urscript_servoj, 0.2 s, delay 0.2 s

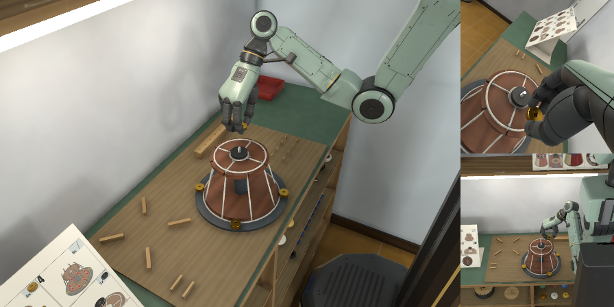R joints -5 11 112 37 -108 -61, 503 159 236, 2 -1 -100, 14 99 -1, 21, tips 20 36 148, 31 77 150, 8 77 149, -13 51 67. Torso joints 841. Base. Camera 105 840 779, 42 -65 -63, -86 -51 -5
servoj([-0.0884, 0.1938, 1.9516, 0.6516, -1.8866, -1.0598])
rq_move(208)
set_thumb([0.020, 0.036, 0.148])
set_index([0.031, 0.077, 0.150])
set_middle([0.008, 0.077, 0.149])
set_ring([-0.013, 0.051, 0.067])
set_torso([0.841])
set_base([0.000, 0.000, 0.0000])

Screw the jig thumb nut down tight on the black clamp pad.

servoj([-0.2086, 0.1970, 1.9272, 0.6525, -1.8721, -1.0475])
rq_move(240)
set_thumb([0.021, 0.046, 0.146])
set_index([0.030, 0.072, 0.148])
set_middle([0.007, 0.071, 0.147])
set_base([0.000, 0.000, 0.0004])
